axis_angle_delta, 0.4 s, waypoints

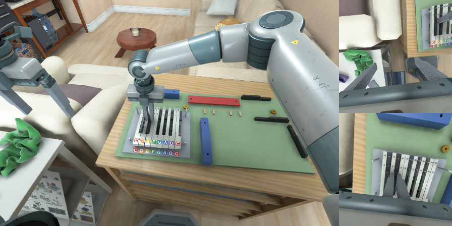R 533 132 62, 0 0 -100, 0 -100 0, 10. L 395 400 236, 0 0 -100, 0 -100 0, 128. Base. Camera 132 10 587, 64 6 -77, 9 -100 0

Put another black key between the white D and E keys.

right position: 0.0 0.0 0.0; rotation: -0.19 0.81 -0.56 0.1; gripper: 2.5
left position: 0.0 0.0 0.0; rotation: 0.65 -0.75 0.13 0.1
base: 0.0 0.0 0.0
